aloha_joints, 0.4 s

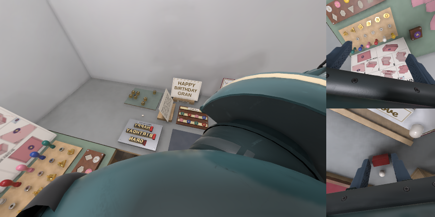R joints 62 110 -123 85 -65 34 -23, 87 -654 24, 0 0 -100, -32 -95 0, 43. L joints -28 123 35 93 119 -91 21, 433 392 400, 0 0 -100, 0 100 0, 110. Torso joints 469. Base. Head -41 49. Camera 88 -51 594, 49 -43 -75, -66 -75 0
[-0.481, 2.143, 0.609, 1.631, 2.073, -1.588, 0.368, 1.00, 1.088, 1.917, -2.140, 1.484, -1.142, 0.592, -0.394, 0.39, 0.469, 0.000, 0.000, 0.000, -0.716, 0.856]

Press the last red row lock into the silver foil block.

[-0.481, 2.143, 0.608, 1.631, 2.073, -1.588, 0.368, 1.00, 1.087, 1.917, -2.139, 1.484, -1.142, 0.592, -0.394, 0.01, 0.469, 0.000, 0.000, 0.000, -0.716, 0.856]
